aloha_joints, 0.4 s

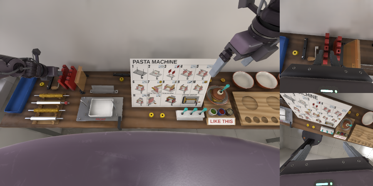R joints 156 58 -136 126 -84 32 126, 376 -277 438, 0 0 -100, 34 -94 0, 110. L joints 80 68 -117 79 -24 -3 102, 569 473 132, 50 -1 -87, -1 -100 0, 23. Torso joints 928. Base. Head 0 63. Camera 119 1 769, 45 0 -89, 0 -100 0
[1.393, 1.194, -2.038, 1.372, -0.420, -0.055, 1.775, 0.21, 2.718, 1.015, -2.382, 2.201, -1.460, 0.554, 2.203, 1.00, 0.928, 0.000, 0.000, 0.000, -0.001, 1.099]

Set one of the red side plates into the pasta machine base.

[1.353, 1.148, -2.035, 1.313, -0.390, -0.039, 1.783, 0.21, 2.717, 1.014, -2.382, 2.199, -1.459, 0.554, 2.202, 1.00, 0.928, 0.000, 0.000, 0.000, -0.001, 1.098]
